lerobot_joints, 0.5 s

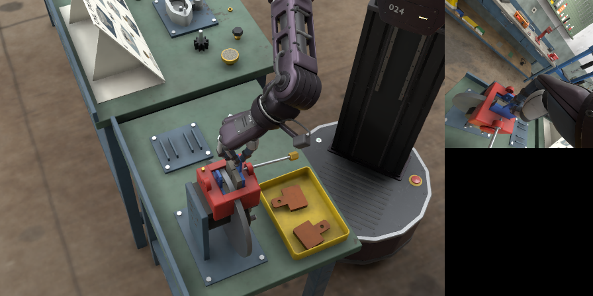R joints 113 9 -131 51 93 -77 85, 664 -157 1079, -6 -5 -100, 66 -75 0, 0, tips 13 31 104, 20 42 105, 5 45 104, -9 36 47, -18 35 43. Torso joints 680. Base. Camera 1209 114 1952, -51 -29 -81, -48 88 0
{"j1.pos": 112.6, "j2.pos": 9.2, "j3.pos": -131.1, "j4.pos": 51.1, "j5.pos": 93.2, "j6.pos": -77.2, "j7.pos": 85.0, "grip.pos": 1, "thumb_x.pos": 12.8, "thumb_y.pos": 30.5, "thumb_z.pos": 104.0, "index_x.pos": 20.0, "index_y.pos": 42.0, "index_z.pos": 105.4, "middle_x.pos": 5.1, "middle_y.pos": 45.2, "middle_z.pos": 104.5, "ring_x.pos": -8.7, "ring_y.pos": 35.8, "ring_z.pos": 46.9, "little_x.pos": -18.4, "little_y.pos": 35.2, "little_z.pos": 43.0, "t1.pos": 679.8, "forward.pos": 0.0, "left.pos": 0.0, "turn_left.pos": 0.0}

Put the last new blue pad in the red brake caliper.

{"j1.pos": 111.3, "j2.pos": 12.3, "j3.pos": -131.3, "j4.pos": 57.4, "j5.pos": 90.4, "j6.pos": -73.0, "j7.pos": 91.1, "grip.pos": 0, "thumb_x.pos": 17.2, "thumb_y.pos": 44.6, "thumb_z.pos": 99.0, "index_x.pos": 17.8, "index_y.pos": 37.3, "index_z.pos": 102.9, "middle_x.pos": 4.4, "middle_y.pos": 40.3, "middle_z.pos": 101.9, "ring_x.pos": -8.9, "ring_y.pos": 35.0, "ring_z.pos": 47.2, "little_x.pos": -18.1, "little_y.pos": 35.2, "little_z.pos": 43.2, "t1.pos": 679.9, "forward.pos": -0.1, "left.pos": 0.1, "turn_left.pos": 0.0}
